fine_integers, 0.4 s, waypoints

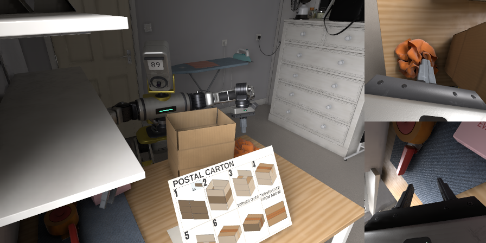R 561 -363 856, 38 -40 -83, -77 36 -52, 60. L 373 331 922, 26 -2 -97, -6 -100 0, 0. Base. Camera 1261 -309 1495, -85 30 -44, 34 94 -2
56051,-36287,85621,-14843,24793,-8459,5990,37324,33054,92205,31048,-982,4120,0,0,0,0

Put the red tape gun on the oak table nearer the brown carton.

59585,-42475,84957,-8446,25947,-4625,5392,37335,33059,92198,31027,-970,3992,0,0,-2,1
